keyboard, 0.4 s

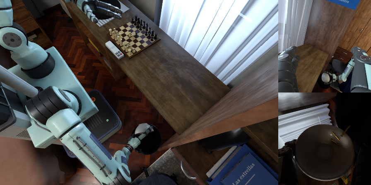R 31 1160 188, 57 41 71, -55 84 -5, 146, tips 0 -87 178, 15 82 179, -15 81 179. L -162 506 645, 80 7 -59, -51 -42 -75, 152, tips 0 92 177, 15 -91 178, -15 -91 178. Camera 1628, -1 91 41, 100 1 0

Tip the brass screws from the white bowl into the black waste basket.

R> d9 r2 s13 i14 e6 j4 x15
